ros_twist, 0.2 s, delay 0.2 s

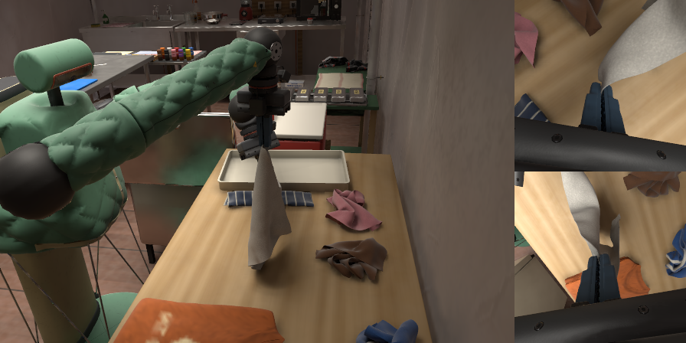R 718 -272 366, 0 0 -100, 95 -30 0, 2. L 714 -115 187, 36 -37 -86, -81 -58 -9, 2. Base. Camera 799 -1164 746, -10 88 -46, 99 9 -4

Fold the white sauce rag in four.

right_twist: {linear: {x: -0.026, y: -0.013, z: -0.025}, angular: {x: -0.01, y: 0.01, z: -0.13}}
right_gripper: {position: 0.000}
left_twist: {linear: {x: -0.023, y: 0.062, z: 0.078}, angular: {x: 0.41, y: 0.26, z: -0.42}}
left_gripper: {position: 0.005}
cmd_vel: {linear: {x: 0.000, y: 0.000}, angular: {z: 0.00}}
